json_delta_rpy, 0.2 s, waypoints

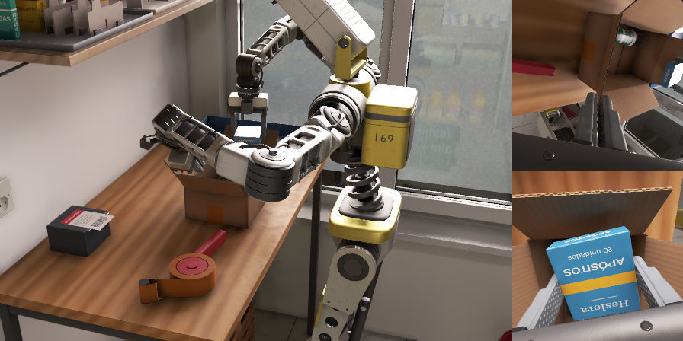R 352 -115 183, 0 0 -100, -98 -20 0, 75. L 348 261 242, 0 -64 -77, 0 -77 64, 4. Base. Camera -228 1520 873, 29 -86 -42, -95 -32 0

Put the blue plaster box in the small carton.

{"right": {"position": {"x": -8.1, "y": 28.9, "z": -31.0}, "rotation": {"roll": 0.5, "pitch": 0.0, "yaw": -8.0}, "grip": 0.65}, "left": {"position": {"x": 0.0, "y": 0.0, "z": 0.3}, "rotation": {"roll": 0.0, "pitch": -0.1, "yaw": 0.0}, "grip": 0.06}, "base": {"forward": 0.1, "left": 0.1, "turn_left": 0.0}}
